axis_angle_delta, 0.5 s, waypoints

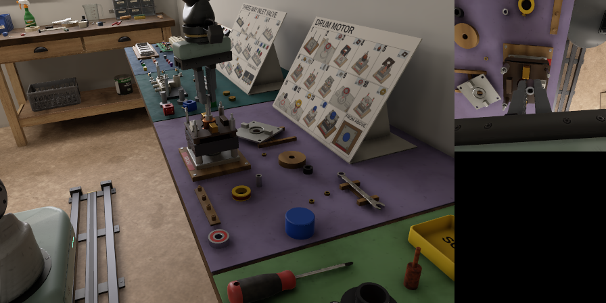R 473 186 179, 0 1 -100, -98 -17 -1, 11. Camera 300 -566 442, 24 86 -46, 95 -30 -7

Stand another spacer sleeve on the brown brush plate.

position: -3.4 -0.3 -1.7; rotation: -0.59 0.81 -0.07 0.3; gripper: 0.0
